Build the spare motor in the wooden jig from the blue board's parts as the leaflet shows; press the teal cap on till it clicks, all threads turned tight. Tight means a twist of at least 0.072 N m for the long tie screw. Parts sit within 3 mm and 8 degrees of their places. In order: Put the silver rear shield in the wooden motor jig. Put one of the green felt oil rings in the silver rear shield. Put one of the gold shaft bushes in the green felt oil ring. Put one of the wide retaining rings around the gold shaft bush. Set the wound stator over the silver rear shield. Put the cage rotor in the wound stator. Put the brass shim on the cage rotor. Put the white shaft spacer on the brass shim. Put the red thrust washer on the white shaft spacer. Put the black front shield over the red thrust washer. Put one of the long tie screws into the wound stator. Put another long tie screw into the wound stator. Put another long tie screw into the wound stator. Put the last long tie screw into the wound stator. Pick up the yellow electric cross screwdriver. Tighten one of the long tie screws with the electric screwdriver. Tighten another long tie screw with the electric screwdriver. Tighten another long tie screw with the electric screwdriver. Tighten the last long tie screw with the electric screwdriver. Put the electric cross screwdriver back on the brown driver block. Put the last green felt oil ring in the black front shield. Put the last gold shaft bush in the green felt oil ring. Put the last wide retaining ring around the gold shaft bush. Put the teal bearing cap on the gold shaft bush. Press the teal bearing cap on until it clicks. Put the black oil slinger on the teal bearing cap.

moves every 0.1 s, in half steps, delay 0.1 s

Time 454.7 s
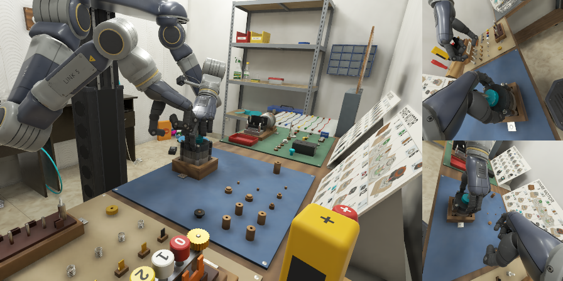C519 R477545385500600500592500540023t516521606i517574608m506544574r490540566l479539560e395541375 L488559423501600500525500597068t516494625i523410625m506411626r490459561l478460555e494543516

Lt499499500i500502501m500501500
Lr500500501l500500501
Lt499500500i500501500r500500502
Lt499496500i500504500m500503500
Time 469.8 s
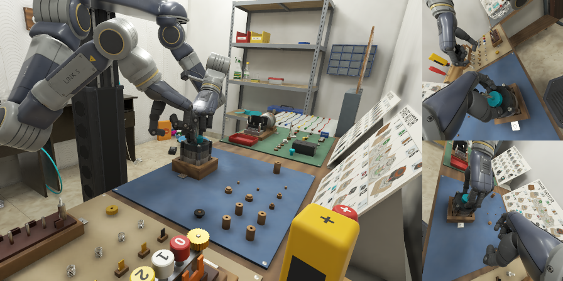C519 R477545385500600500592500540023t516521606i517574608m506544574r490540566l479539560e395541375 L488555423500600501533499594044t515483624i524424626m507423625r490459565l479461559e499540514

L499498503r500501501l500500501
L499488503
L498478501
L498476501
L497480502
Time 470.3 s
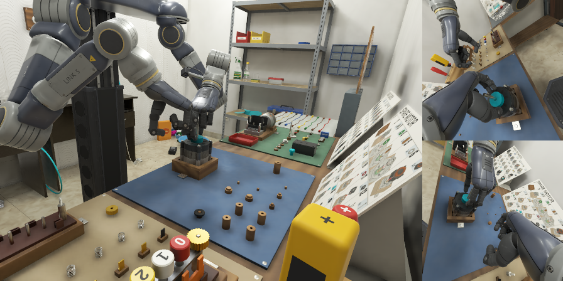C519 R477545385500600500592500540023t516521606i517574608m506544574r490540566l479539560e395541375 L488552423500600500533500594044t515483624i524424626m507423625r490460566l479461560e500539513

L498488501
hold
hold
hold
Lt500492500i500509500m500509500
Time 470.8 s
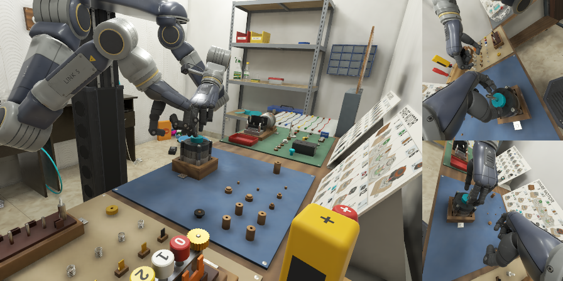C519 R477545385500600500592500540023t516521606i517574608m506544574r490540566l479539560e395541375 L488550423500600501533499594044t515483624i524424626m507423625r490460566l479461560e502538512

Lt500488500i500513500m500512500
Lt500488500i500513500m500512500
Lt500491500i500507500m500506500
Lt500497500m500504500
